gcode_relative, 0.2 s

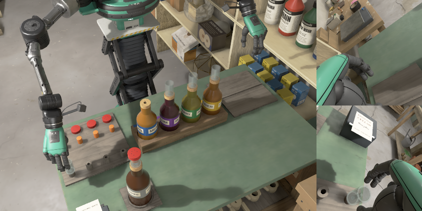R 620 -493 104, -1 -1 -100, 96 -28 -1, 44, tips 15 17 125, 24 76 126, 6 76 126, -10 40 66, -22 39 60. L 521 342 257, 0 -1 -100, -100 -7 0, 53, tips 15 -13 124, 24 -80 126, 7 -81 125, -10 -40 66, -22 -40 59. Base. Camera 1367 -437 1043, -65 27 -71, 41 91 -3

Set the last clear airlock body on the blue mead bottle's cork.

T1 G91 G1 X0.8 Y-0.2 Z-9.8 A0.0 B0.0 C0.0 S38.1
T1 M100 (thumb) -0.1 1.5 0.0
T1 M100 (index) 0.8 -1.1 0.0
T1 M100 (middle) 0.0 -1.1 0.0
T2 G91 G1 X0.0 Y0.0 Z0.0 A0.0 B0.0 C0.0 S52.7
